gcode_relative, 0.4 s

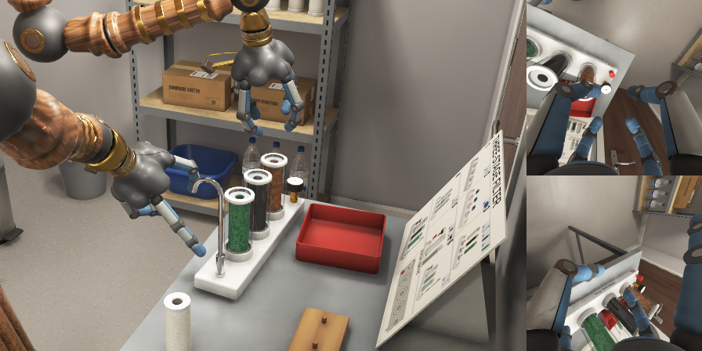R 399 191 951, 34 62 -71, 74 29 61, 56, tips 0 -38 179, 146 0 157, 0 38 179, -146 0 157. L 571 342 1085, 16 20 -97, -84 54 -3, 72, tips 0 46 179, 46 0 179, 0 -46 179, -46 0 179. Camera 708 -838 1564, -11 88 -46, 99 15 4

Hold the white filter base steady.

T1 G91 G1 X0.0 Y0.0 Z0.0 A0.0 B0.0 C0.0 S56.8
T2 G91 G1 X5.0 Y-13.0 Z-2.3 A0.1 B7.2 C-28.8 S72.8
